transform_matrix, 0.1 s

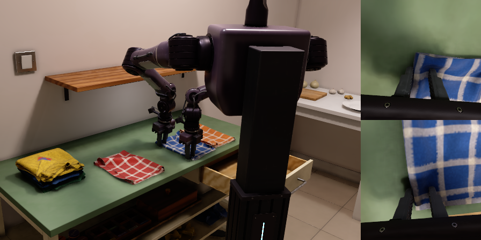R 407 102 795, 10 -2 -100, 58 -81 7, 26. L 565 207 796, 20 5 -98, 57 -82 7, 26. Base. Camera -1062 486 1492, 92 -21 -33, -21 -98 4
right matrix: 0.811 0.577 0.096 0.407 0.581 -0.814 -0.020 0.102 0.066 0.072 -0.995 0.795; gripper: 0.026
left matrix: 0.798 0.570 0.197 0.565 0.573 -0.818 0.049 0.207 0.189 0.073 -0.979 0.796; gripper: 0.026
base: 0.000 0.000 0.000

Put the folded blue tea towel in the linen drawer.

right matrix: 0.812 0.577 0.089 0.408 0.581 -0.814 -0.016 0.100 0.063 0.065 -0.996 0.794; gripper: 0.022
left matrix: 0.798 0.570 0.196 0.566 0.573 -0.818 0.047 0.205 0.188 0.075 -0.979 0.795; gripper: 0.022
